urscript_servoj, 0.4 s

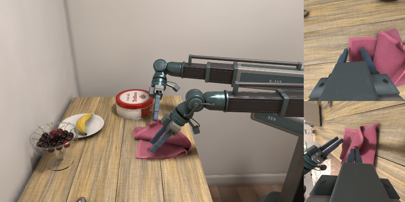R joints 61 91 83 47 -94 -14, 469 -579 938, 60 41 -68, -46 -53 -72, 3. L joints -51 145 156 -3 -53 5, 586 -481 911, 41 -44 -80, -74 -68 0, 42. Torso joints 613. Camera 1157 42 1499, -65 -61 -46, -68 73 0
servoj([1.0726, 0.091, 0.083, 0.8137, -1.6428, -0.2506]) # right
rq_move(245) # right
servoj([-0.8930, 0.145, 0.156, -0.0510, -0.9309, 0.0814]) # left
rq_move(123) # left
set_torso([0.613])

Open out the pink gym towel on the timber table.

servoj([1.0736, 0.091, 0.083, 0.8170, -1.6443, -0.2510]) # right
rq_move(255) # right
servoj([-0.8714, 0.165, 0.175, -0.0078, -1.0001, -0.0019]) # left
